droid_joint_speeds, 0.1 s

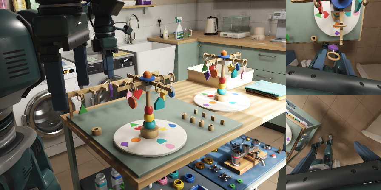R joints 123 66 -92 120 -64 107 -122, 339 -271 1237, 0 0 -100, 0 -100 0, 110. L joints 114 50 -96 133 -71 90 106, 311 163 1148, 0 1 -100, 41 -91 -1, 37. Torso joints 496. Base. Camera 489 -680 1372, -8 94 -34, 100 6 -5

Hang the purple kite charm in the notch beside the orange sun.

[0.00, 0.00, 0.00, -0.01, 0.00, 0.00, 0.00, 0.00, -0.21, -0.57, -0.20, -0.07, -0.24, -0.32, 1.16, 0.71, 0.000, 0.000, 0.000, 0.00]
